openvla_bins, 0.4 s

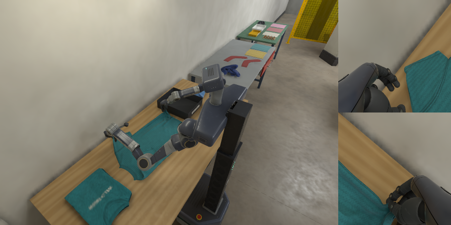R -43 -19 1762, 1 74 67, -82 -37 43, 0, tips 20 52 120, 26 59 127, 5 39 118, -10 43 56, -22 41 51. L -412 194 1411, -1 75 66, 56 55 -62, 34, tips 15 -22 124, 24 -71 125, 6 -71 125, -10 -40 66, -21 -39 60. Base. Camera 1987, 0 -77 -64

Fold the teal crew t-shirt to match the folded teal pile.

128 128 128 128 128 128 0 128 128 128 128 128 128 128 128 128 128 128 128 128 128 128 111 123 190 128 97 104 91 128 128 128 128 128 128 128 128 128 128 128 128 128 128 128 128 128 128
